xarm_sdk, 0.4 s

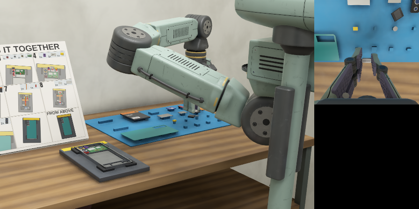R 628 -227 74, 0 0 -100, -16 -99 0, 18. Base. Camera -332 943 477, 67 -70 -26, -72 -69 3
arm.set_servo_cartesian([627.9, -227.5, 74.3, 179.8, -0.2, -9.2])
arm.set_gripper_position(130)
base.move(0.0, 0.0, 0.0)

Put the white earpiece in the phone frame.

arm.set_servo_cartesian([638.2, -127.0, 73.8, 179.9, 0.1, -9.7])
arm.set_gripper_position(104)
